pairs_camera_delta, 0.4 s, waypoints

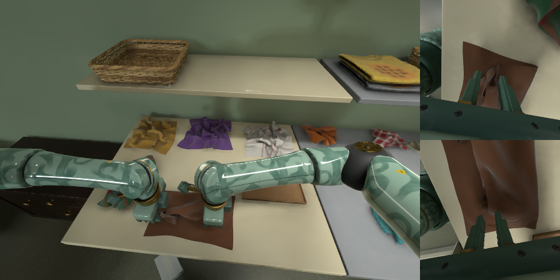R 12 233 506, 0 70 72, 9 -71 69, 19. L -162 228 523, 1 69 72, 10 -72 69, 30. Base. Head 6 46. Camera 1406, 0 -70 -72

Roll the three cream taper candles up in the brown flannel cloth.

L: position x=+9 y=-9 z=-8 rotation rx=+0.0 ry=-0.4 rz=+0.4 grip=-2
